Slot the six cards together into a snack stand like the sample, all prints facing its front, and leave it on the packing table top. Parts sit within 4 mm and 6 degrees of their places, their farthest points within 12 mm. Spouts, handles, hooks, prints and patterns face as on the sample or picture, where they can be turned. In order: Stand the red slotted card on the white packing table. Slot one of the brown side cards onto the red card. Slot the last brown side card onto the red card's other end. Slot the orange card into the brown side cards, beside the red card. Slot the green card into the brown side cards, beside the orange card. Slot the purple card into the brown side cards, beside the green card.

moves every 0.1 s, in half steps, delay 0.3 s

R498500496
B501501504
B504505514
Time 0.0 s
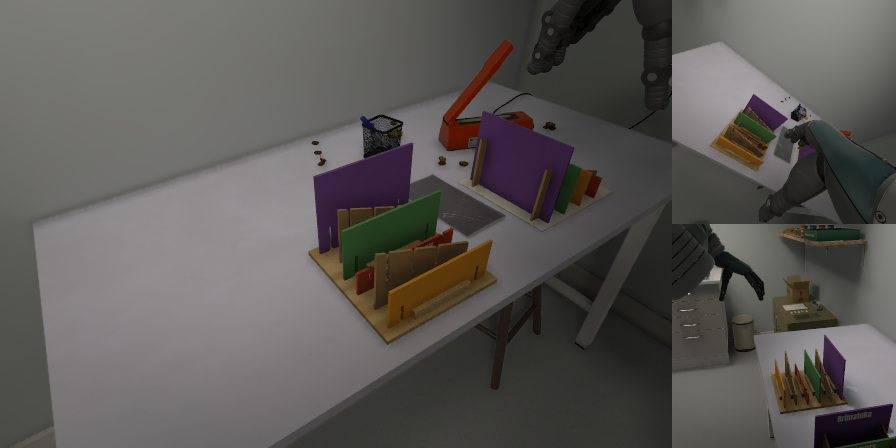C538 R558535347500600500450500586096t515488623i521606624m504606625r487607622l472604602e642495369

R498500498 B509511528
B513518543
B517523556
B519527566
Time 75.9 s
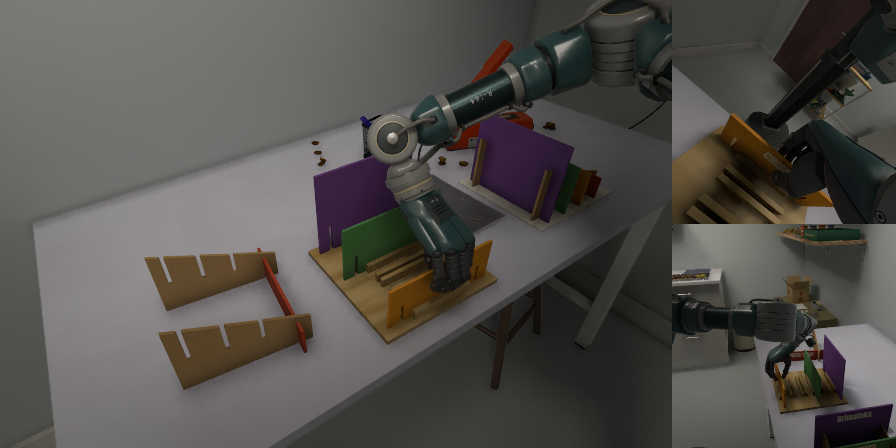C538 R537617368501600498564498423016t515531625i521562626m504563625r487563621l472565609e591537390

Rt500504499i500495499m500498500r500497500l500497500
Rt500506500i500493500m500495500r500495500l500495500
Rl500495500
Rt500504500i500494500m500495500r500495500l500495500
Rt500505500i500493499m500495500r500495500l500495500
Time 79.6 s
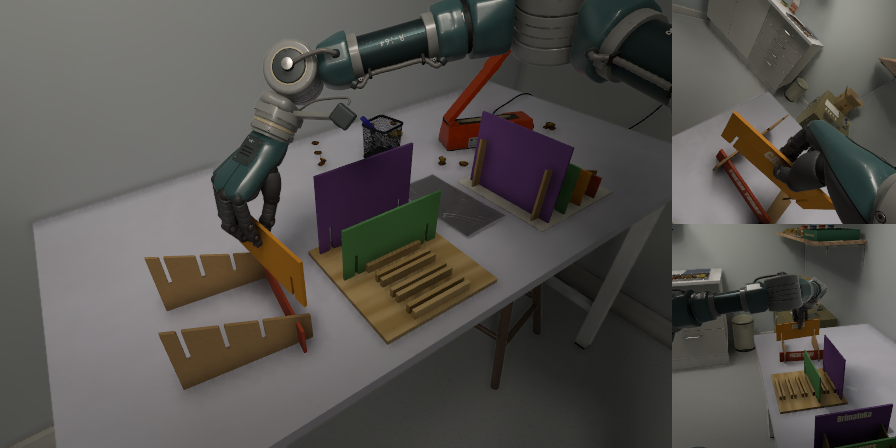C538 R469592364498600497433497426000t515538625i521554626m505553625r488549622l472550609e564527384

hold
hold
R502498498502500502500
hold
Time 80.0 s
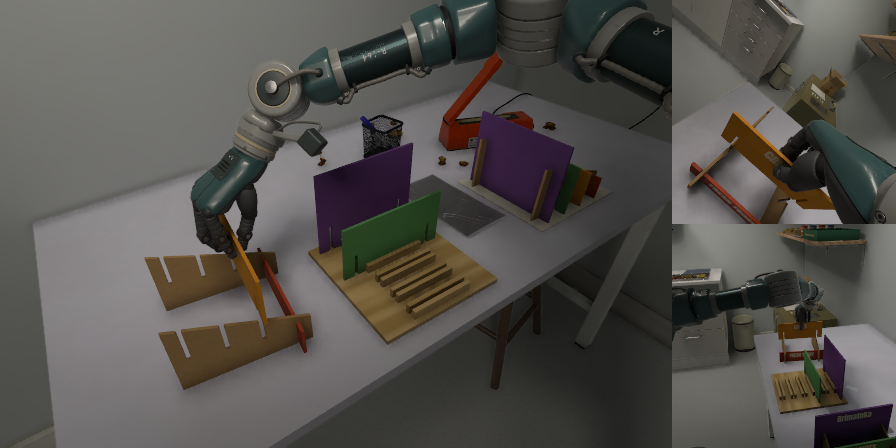C538 R460597363497600497420496440000t515538625i521554626m505553625r488549622l472550609e558526381

hold
Rt502514495i500491497r500497498
hold
R502500496
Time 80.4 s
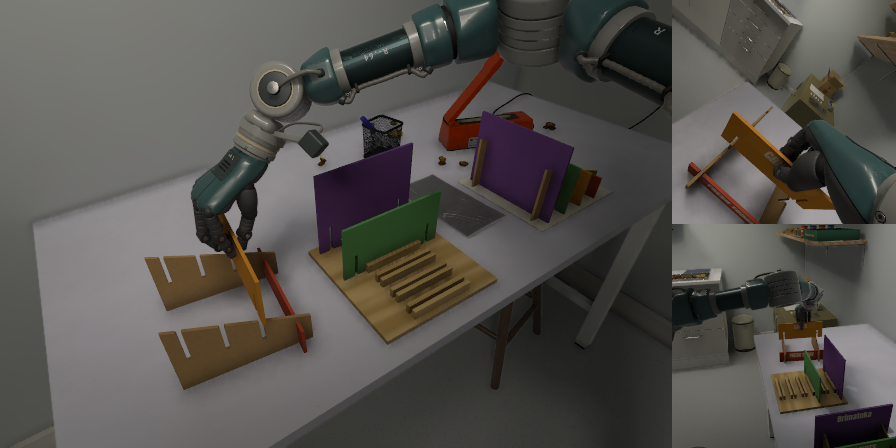C538 R460597363496600498420495440000t515538625i521554626m505553625r488549622l472550609e558526381

R502508496500502498500
R502514496502504496500
R500514496502504496500
R500510496
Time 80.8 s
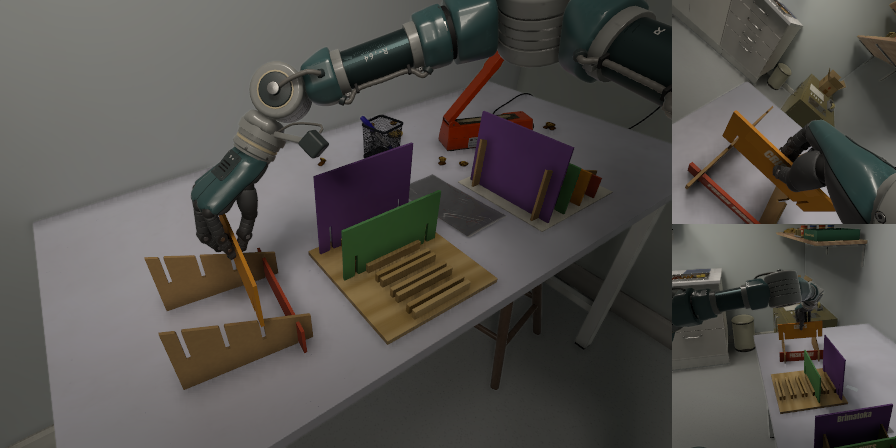C538 R460597363496600498420495440000t516538625i522554626m505553624r487549621l472550609e558526381

hold
hold
hold
hold
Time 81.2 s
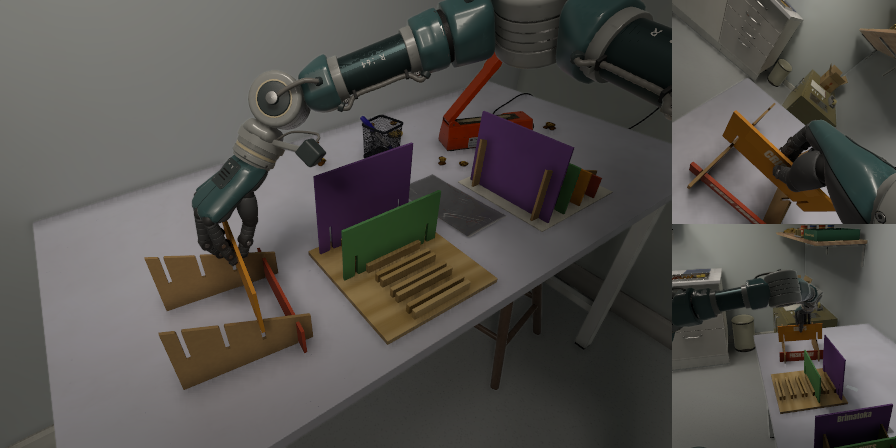C538 R460600363498600499419498442000t516538625i522554626m505553624r487549621l472550609e557526381

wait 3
R500502498496496500500
R500502498492494501500
R500504500492494501500
hold
hold
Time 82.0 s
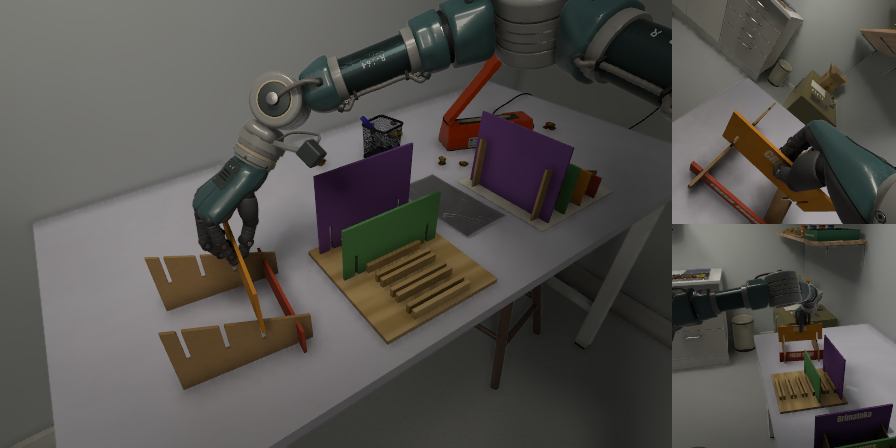C538 R460600363498600498419497441000t516538625i522554626m505553624r487549621l472550609e557527381

hold
hold
R502498496
hold
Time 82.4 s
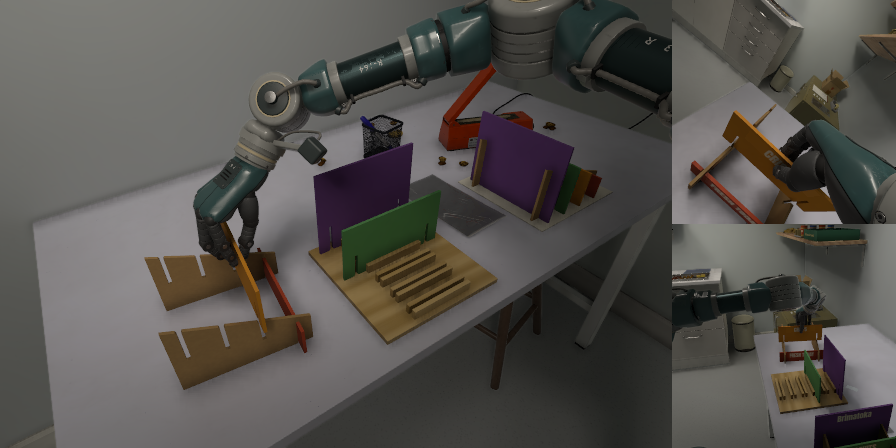C538 R460601363497600494421494439000t516538625i522554626m505553624r487549621l472550609e557530381

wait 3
Rt500514495i499489496r501498499
R500500498502500498500
R500502498
R500506498
R502510498
R502512498
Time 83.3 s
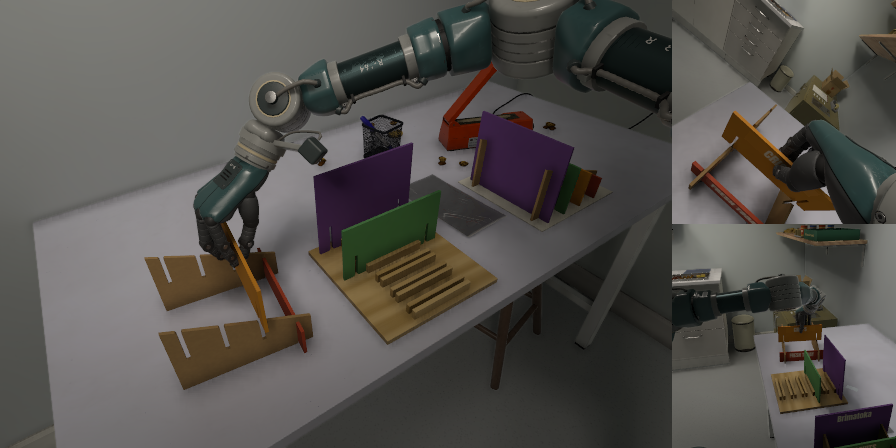C538 R460601363498600495421495439000t516538625i522554626m505553624r488549621l472550609e557530381

R502512496
R502510496
Rr500499500
hold
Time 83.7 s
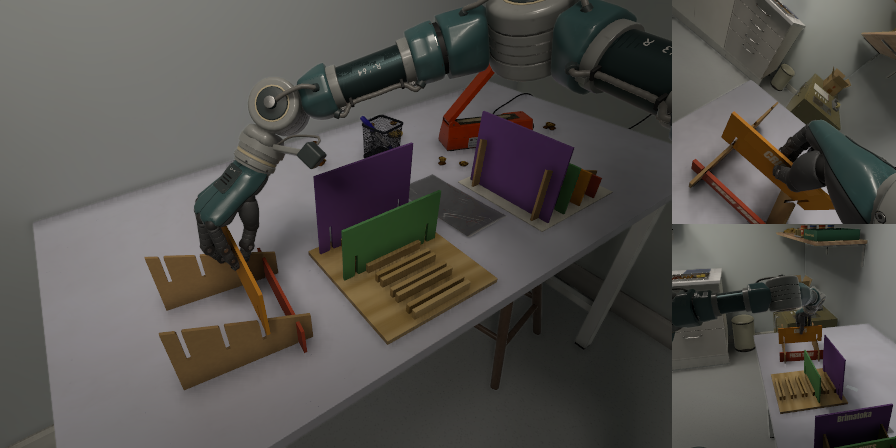C538 R460603364498600495421496439000t516538625i522554626m505553624r488549621l472550609e556530381

hold
hold
R500506500496502500500
R500510500492502497500
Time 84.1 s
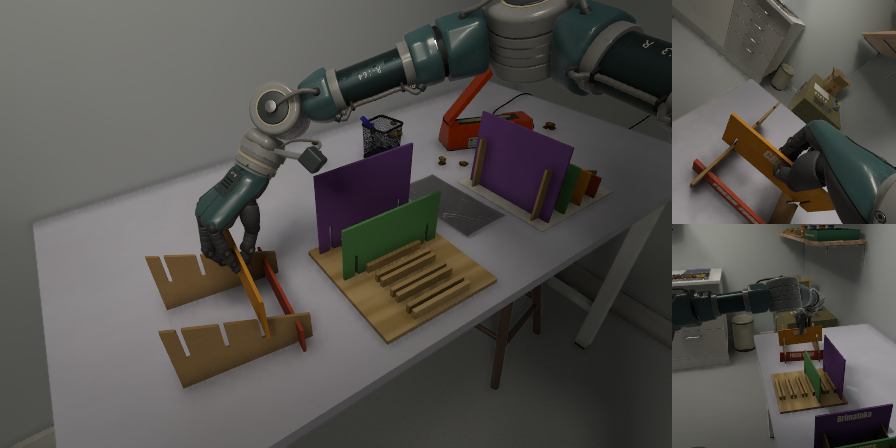C538 R460604363498600495421496439000t516538625i522554626m505552624r488549622l472550609e556531381

R500514502492504497500
R500514502492502497500
R500516500
R500518498
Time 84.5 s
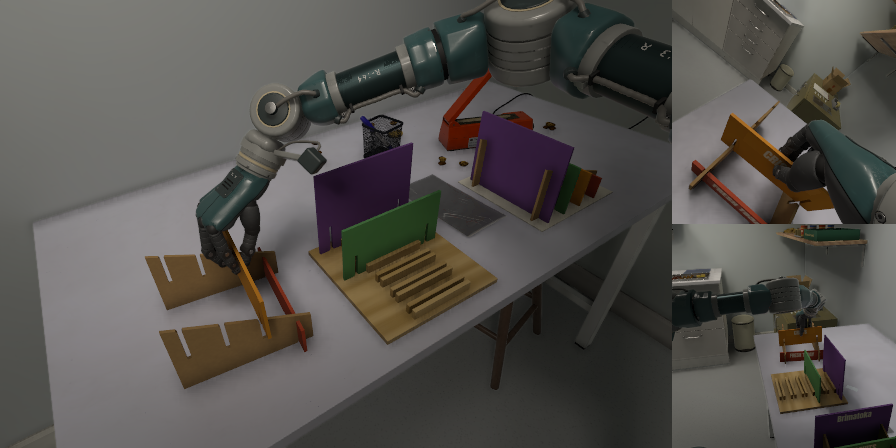C538 R460605364499600493420495440000t516538625i522554626m505552624r488549622l472550609e556532381

R500518496
R502518496
R502518496r500497499
R502518498
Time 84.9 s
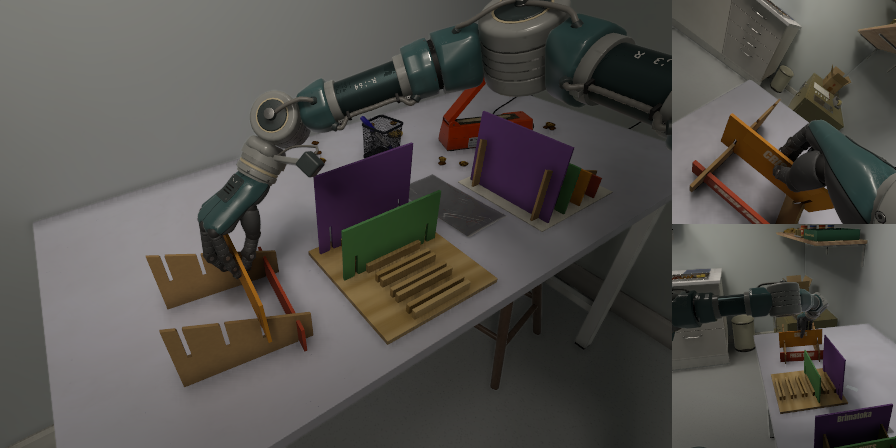C538 R460608364500599489419494441000t516538625i522554626m505552624r488549622l472550609e555535381

R500516498
R500514498500502500500
R500508496
R502502496
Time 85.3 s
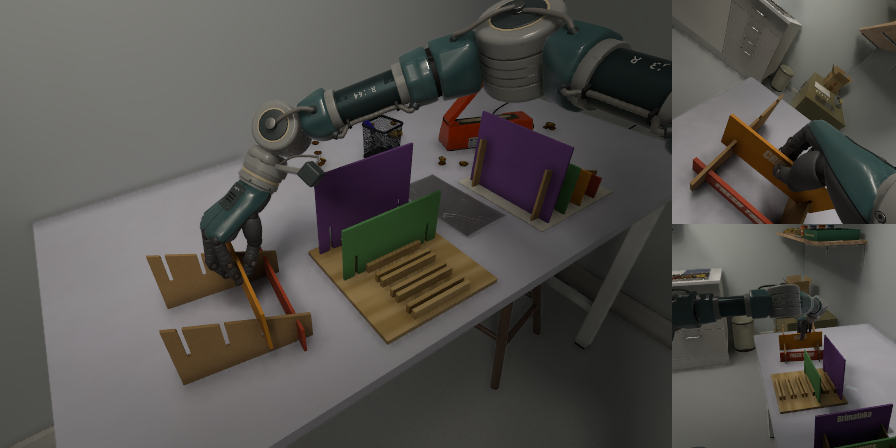C538 R460611364500599490419494441000t516538625i522554626m505552624r487549622l472550609e554537381

hold
hold
hold
R502516498498500502500
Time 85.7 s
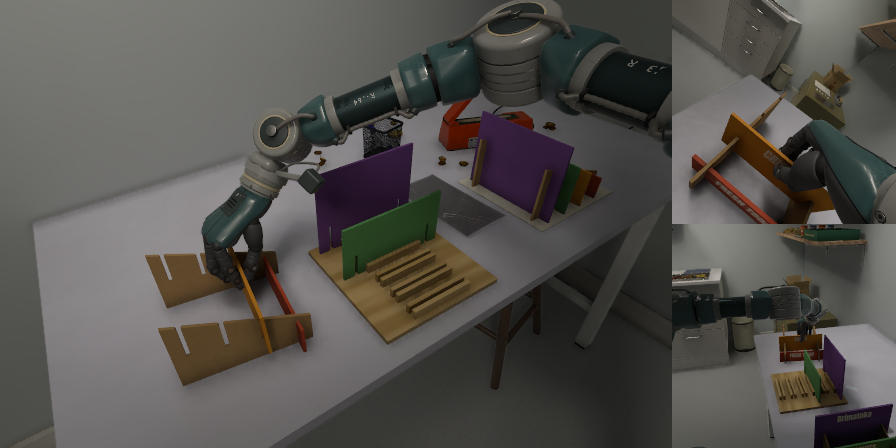C538 R460613364500599490419494442000t516538625i522554626m505552624r487549622l472550609e554538380

R502534498498500504500m499499500r501496498
R502540500
R502530498498500502500
R502522498
R502516498
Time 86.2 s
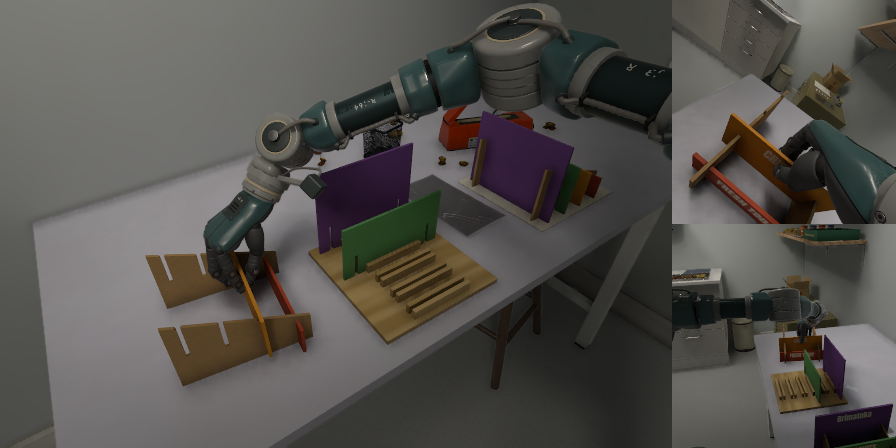C538 R460616364498599489419492442000t516538625i522554626m504552624r487549622l472550609e554540381

R502508498
hold
hold
hold
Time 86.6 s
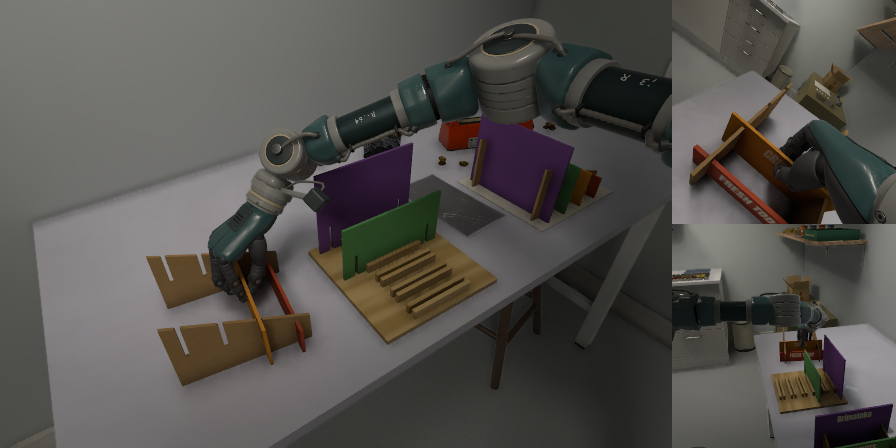C538 R460620364497599488419491442000t516538625i522554626m503552625r487548621l472550609e554544380

hold
R502504496t499507498i499494498r501499499
R502502496t500499500i500499500m500499500r500499500
Ri500501500m500501500r500501500l500501500
Rt500499500i500502500m500502500r500502500l500502500
Rt500498500i500504500m500503500r500503500l500503500
R502500498t500497500i500503500m500504500r500503500l500504500
Rt499493499i500509499m500508500r500511500l500511500
Rt499496500i499506499r500509500
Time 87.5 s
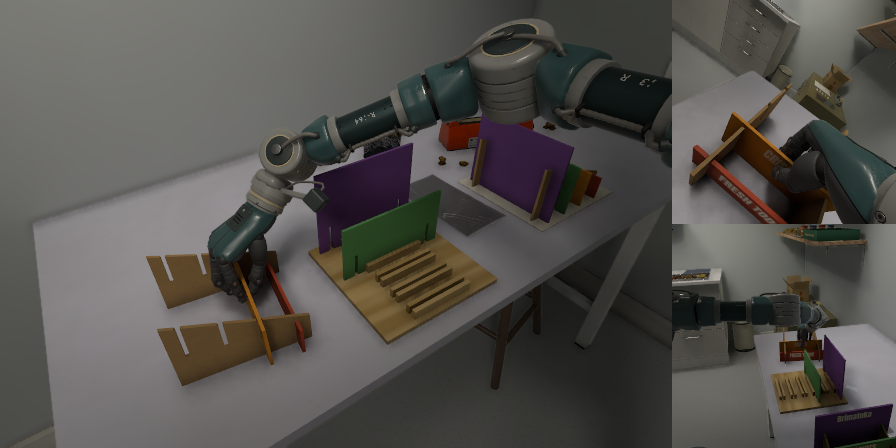C538 R460621364497599488419491442003t516536625i522555627m503553625r487549621l472551609e554544380

Rt499498500i499504499m500505501r500509500l500507500
Ri499500500l500505500
R500490496
R500480496i500499500
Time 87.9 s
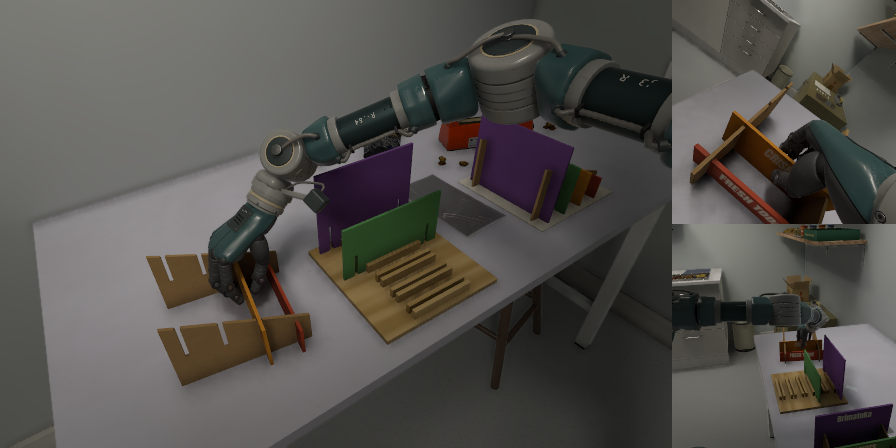C538 R460621364498599488419491442016t516531624i522563626m503560625r487558621l472560609e554544380

R502458498
R504432498500498502500
R512416503502492502500
R523412508502482500500
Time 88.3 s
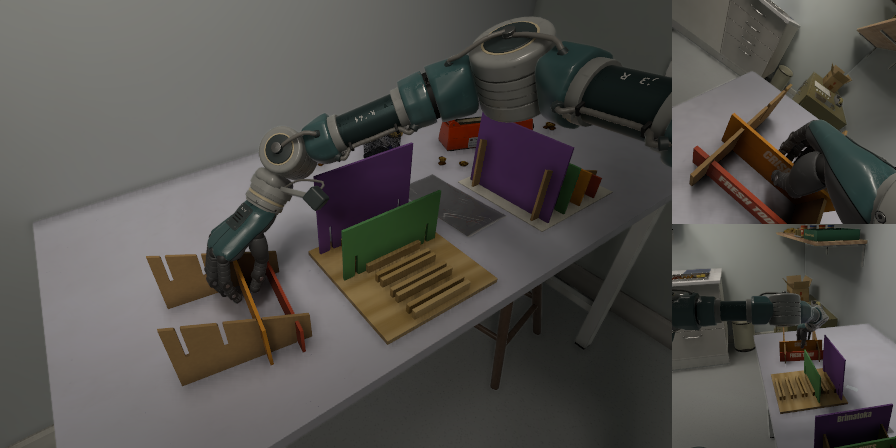C538 R460619364498599488419491442017t515531625i521563626m503562626r487562621l472565609e554543381

R541426516502468498500
R558446525502456498500
R571472533504446500500
R579488537504438500500
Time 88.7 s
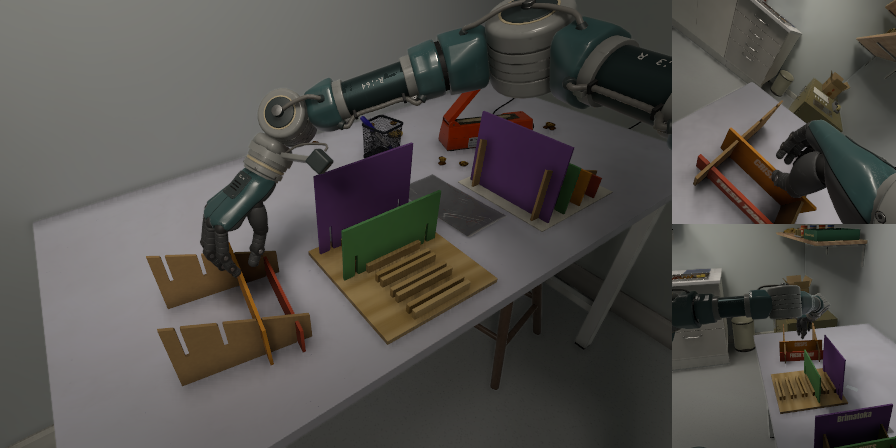C538 R462604365497599488423491437016t515531625i521562626m503562626r487562621l472565609e558535382

R583498538504434500500
R585502538504434500500
R585502538504436500500
R585500538504436500500
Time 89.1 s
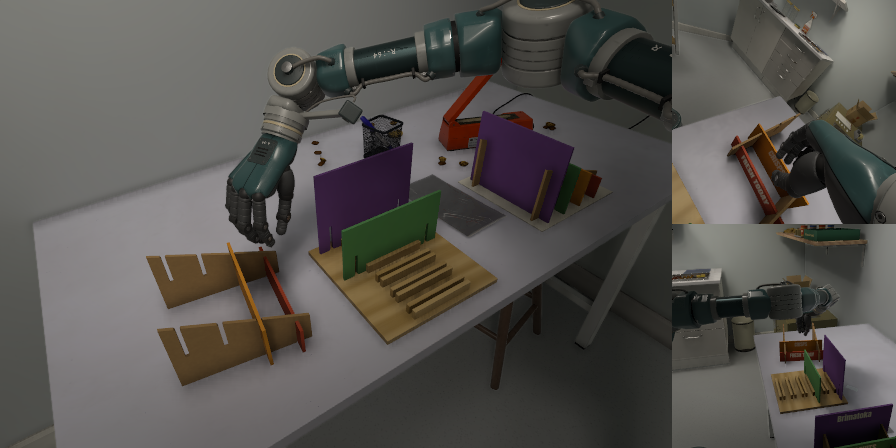C538 R475597372501600491450492414016t515531625i521562626m503562626r487562621l472565609e562534384

R585500538504434502500
R585500538504434502500
R585500538502434502500e520492504
R585500538502434502500
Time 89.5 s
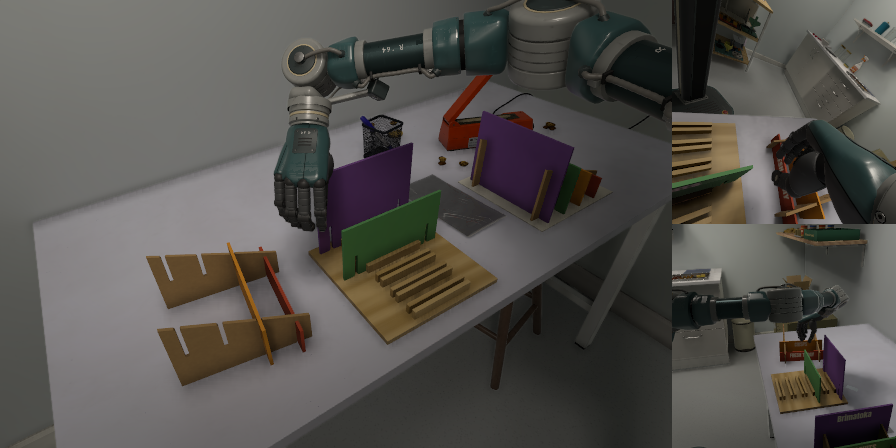C538 R492597380503600494492495400016t515531625i521562626m503562626r487562621l472565609e565535385

R579500535502440502500
R569500531502448502500
R552502521502460500500
R535504513502474500500
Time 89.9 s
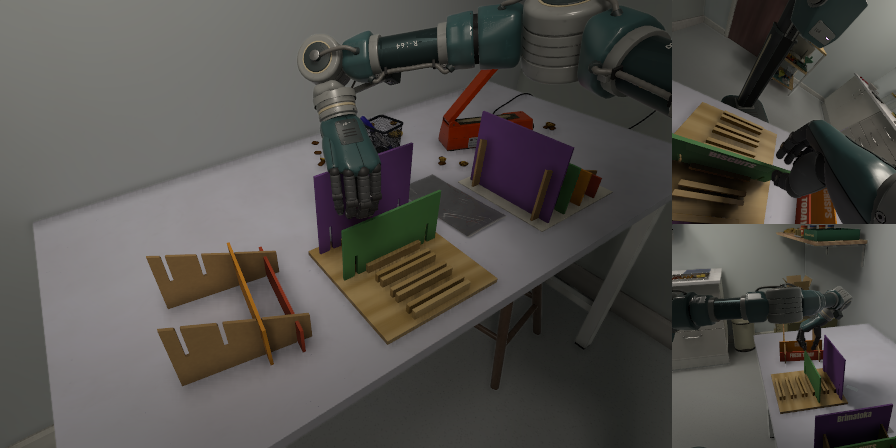C538 R507597387502600497532496405016t515531625i521562626m503562626r487562621l472565609e570534386

R518504506500486500500
R508502501500494500500
hold
hold
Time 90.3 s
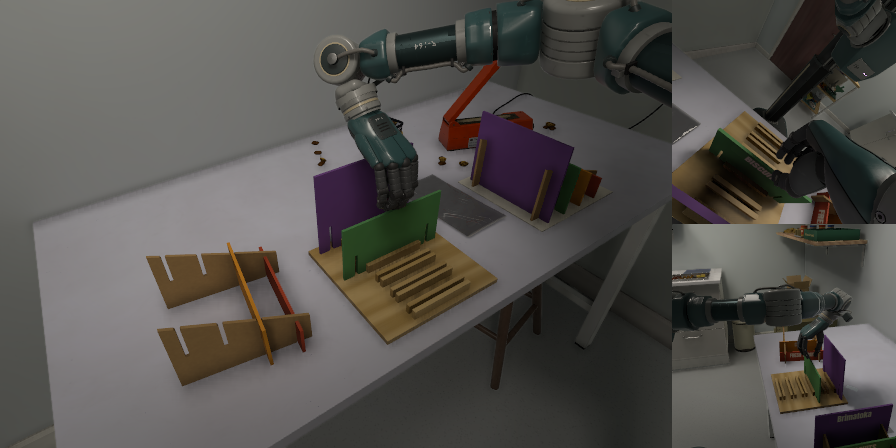C538 R520597394501600498562498422016t515531625i521562626m503562626r487562621l472565609e576533388

hold
R500512498
R500526498
R502540498
R502544498
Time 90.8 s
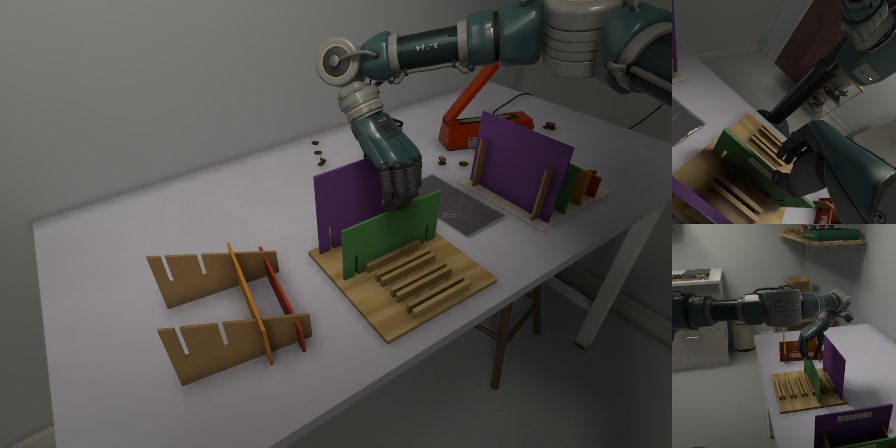C538 R521598394501600498564498424016t515531625i521562626m503562626r487562621l472565609e576533388

R502540498
R500532496
R500522496502500500500
R502516498
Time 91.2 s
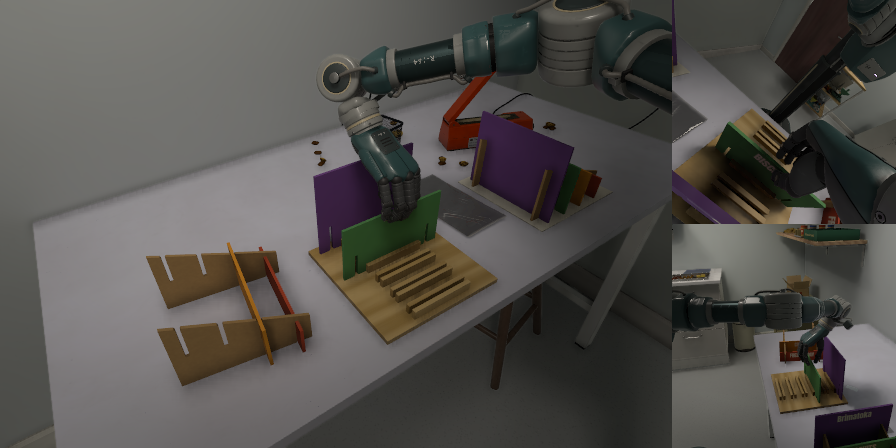C538 R521604394501600498564498423016t515531625i521562626m503562626r487562621l472565609e575536388

R502506498
hold
hold
Rt500506500i500494500m501494500r500495500l501494500
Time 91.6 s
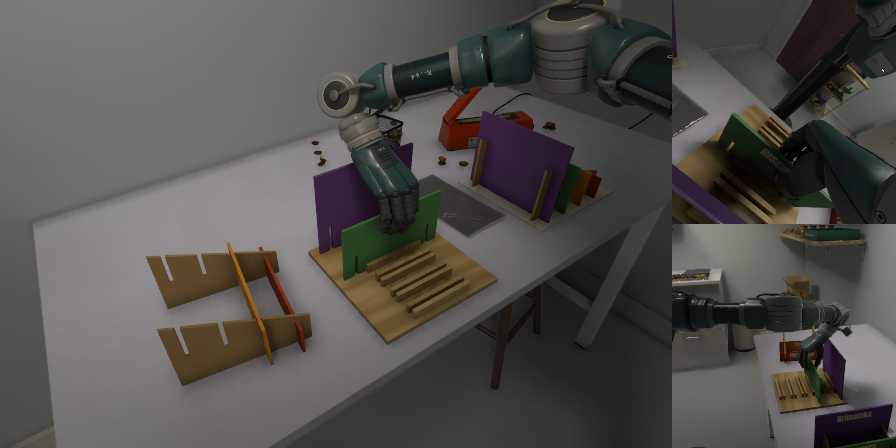C538 R521610394501600499564498423016t515531625i521562626m503562626r487562621l472565609e574538388

hold
Rt500506500i500494500m500494500r500495500l500494500
Rt500506500i500493500m500494500r500495500l500494500
Rt500506500i500494500m500494500r500495500l500495500
Rt500503499i500497499m500499500r500493500l500493500
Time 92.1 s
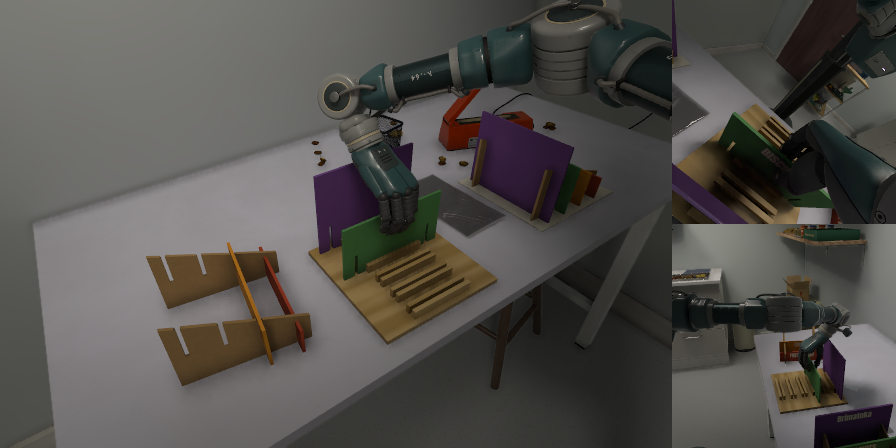C538 R521611395501600499564499424008t515535625i521558626m504558626r487559622l473561609e574538388

Rt501508496i499496497m500500498
Rt501514494i499494496m500499497
Ri499493497m500498498r501498499
Rr501497499
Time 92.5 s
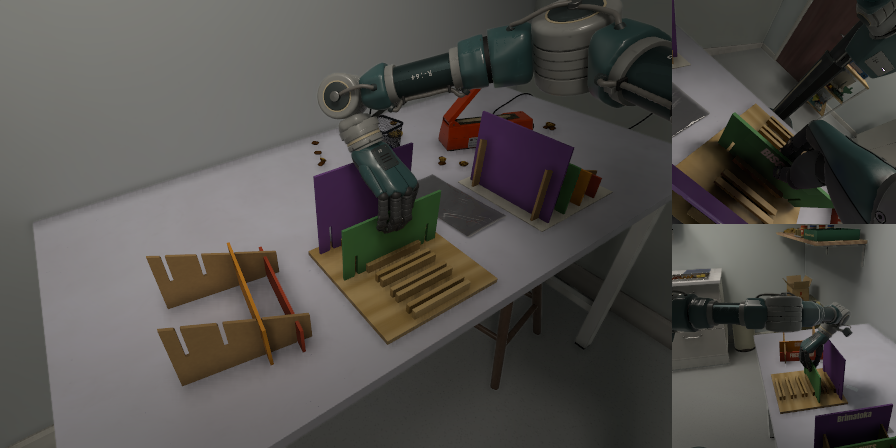C538 R521610395501600499564499423002t515537626i522555627m504553626r487553622l472554610e574538388

hold
Rr500498499
Rr500497499
R500492498
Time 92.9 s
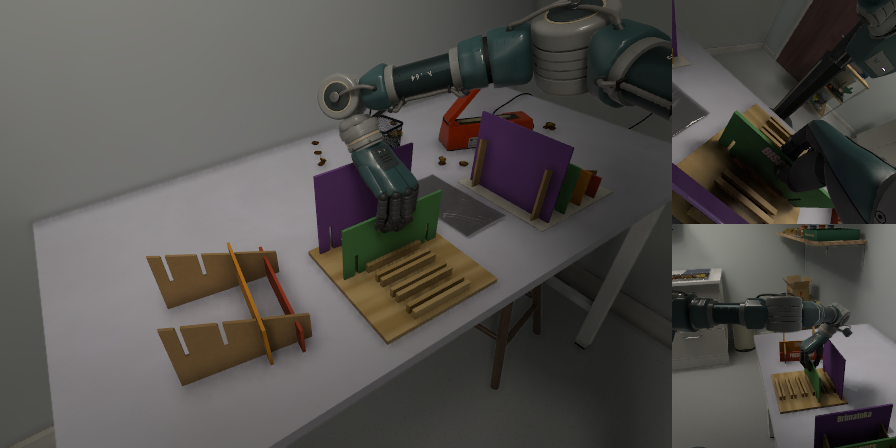C538 R521611395501600499564499424001t515539624i521555626m504554625r487551622l472551609e574538388

R500478496
R498452496500502500500
R493424491500506500500e504468498
R475406484500518500500e494462495
R450398471500532500500
R427412461500546500500
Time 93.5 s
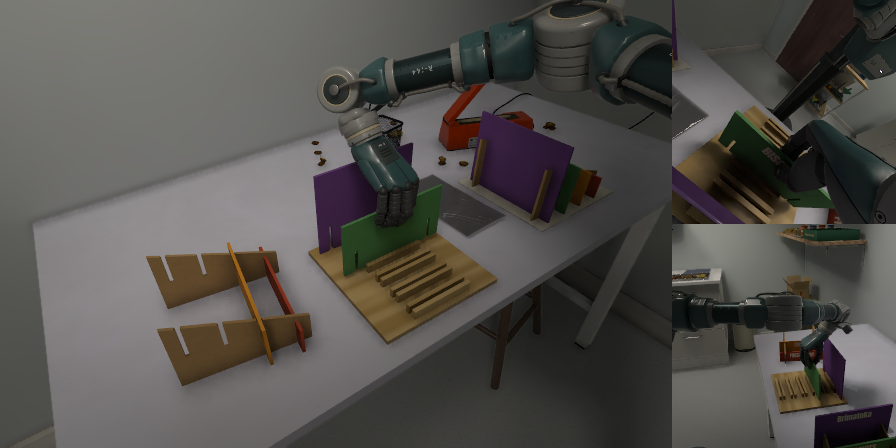C538 R521608394501600499564498424001t515539624i521555626m504554625r487550622l472551609e575537388

R408434451498560500500
R399462444498568500500
R393482444498570500500i500491497m500499500r501498499
R393496444500572502500
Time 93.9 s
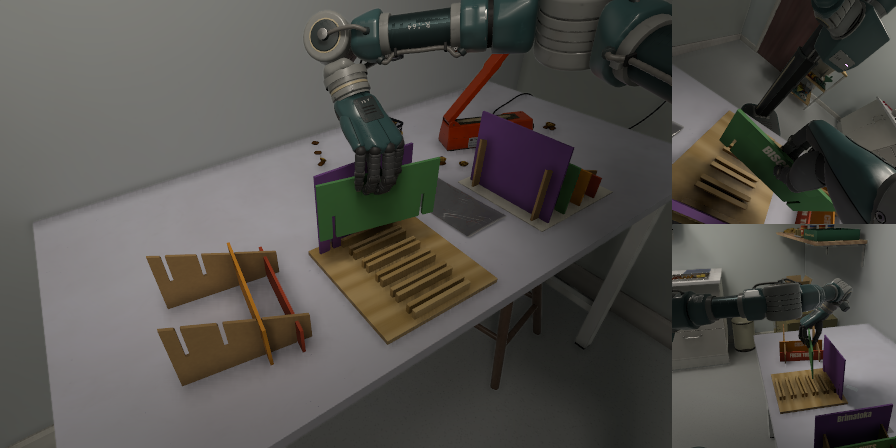C538 R514589391501600499552499414001t515539624i521555626m504554624r487550622l472551609e572530386

R393502442500572502500
R393502442500572502500e467496487
R391500442500572502500e467488483
R391500444500572504500
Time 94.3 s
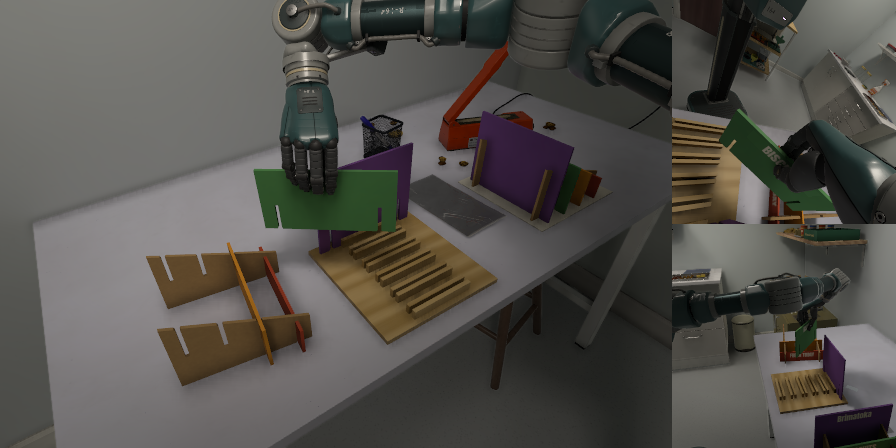C538 R490582379500600497501497400001t516539624i522555626m504554625r487550622l472551609e563529384

R393500442500572504500
R401500447500566504500
R414500454502558504500
R437504464502544502500
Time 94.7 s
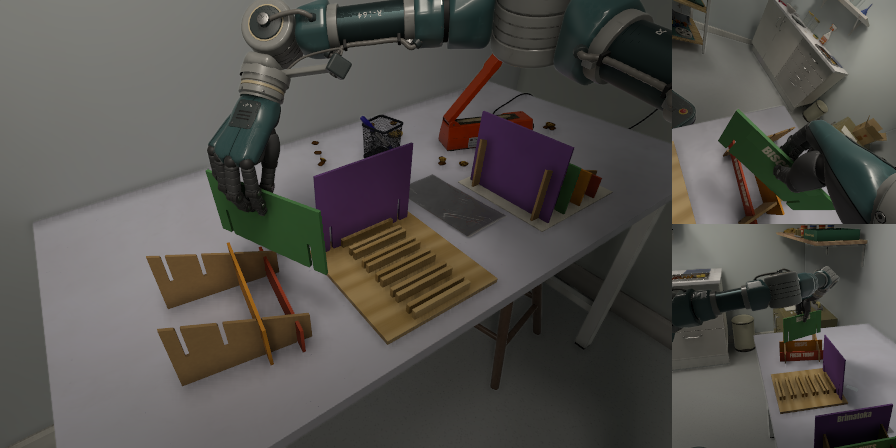C538 R468583368499600497453497412001t516539624i522555626m504554625r488550622l472551609e557526380

R462508476502528502500
R483508488502514502500
R494506495
hold
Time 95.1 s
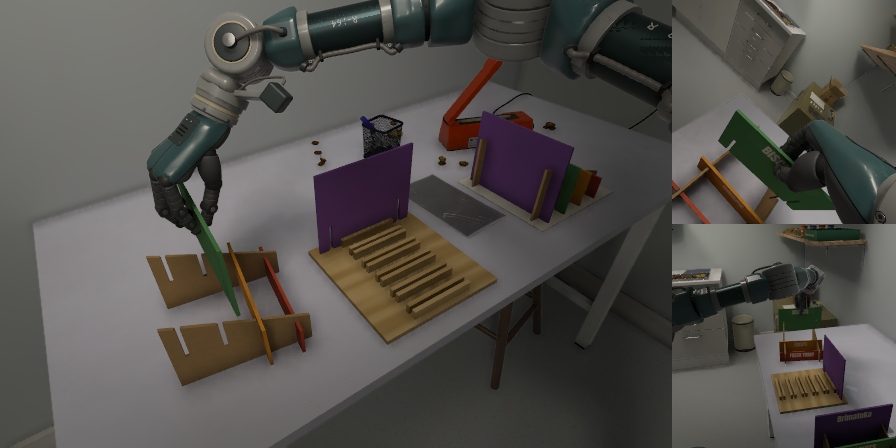C538 R450583359497600498422496438001t516539624i522555626m504554625r488550622l472551609e549523376

hold
hold
Rt500512496r501497498
hold
